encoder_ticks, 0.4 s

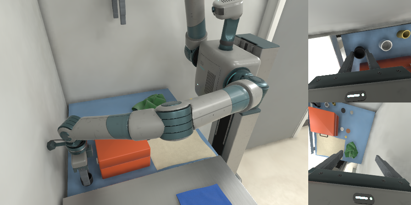R joints 166 -17 146 82 22 95 146, 503 -278 514, 0 0 -100, 9 -100 0, 128. L joints 101 23 -119 62 -69 73 -147, 765 230 33, 0 -1 -100, 1 -100 1, 45. Torso joints 656. Base. Camera 673 789 749, -26 -78 -57, -95 31 2
3933,1851,3714,2980,2303,3124,3712,128,3193,2313,691,2753,1266,2878,378,45,656,0,0,2048

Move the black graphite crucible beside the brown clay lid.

3933,1850,3714,2981,2303,3124,3711,128,3216,2316,698,2756,1274,2902,378,41,656,0,0,2048
